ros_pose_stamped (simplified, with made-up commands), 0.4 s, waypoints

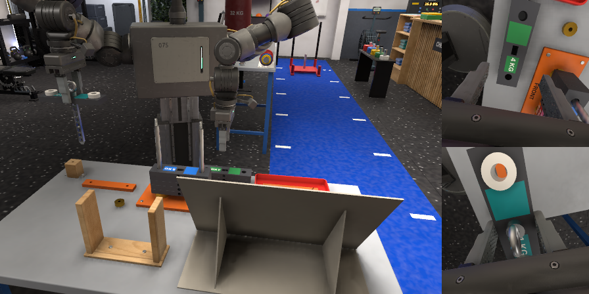R 424 -335 327, 0 0 -100, 93 -36 0, 50. L 445 101 155, 0 -1 -100, 93 -36 1, 70. Base. Camera 1349 -108 591, -88 19 -44, 21 98 1
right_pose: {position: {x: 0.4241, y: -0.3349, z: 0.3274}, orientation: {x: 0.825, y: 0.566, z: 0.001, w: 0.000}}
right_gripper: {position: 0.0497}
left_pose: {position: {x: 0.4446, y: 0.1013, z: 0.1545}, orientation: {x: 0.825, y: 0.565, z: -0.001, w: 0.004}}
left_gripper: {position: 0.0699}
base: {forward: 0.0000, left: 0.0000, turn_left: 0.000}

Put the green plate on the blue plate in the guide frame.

right_pose: {position: {x: 0.4237, y: -0.3346, z: 0.3310}, orientation: {x: 0.825, y: 0.565, z: 0.001, w: 0.001}}
right_gripper: {position: 0.0397}
left_pose: {position: {x: 0.4438, y: 0.1098, z: 0.0990}, orientation: {x: 0.825, y: 0.565, z: 0.000, w: 0.002}}
base: {forward: 0.0001, left: 0.0000, turn_left: 0.000}
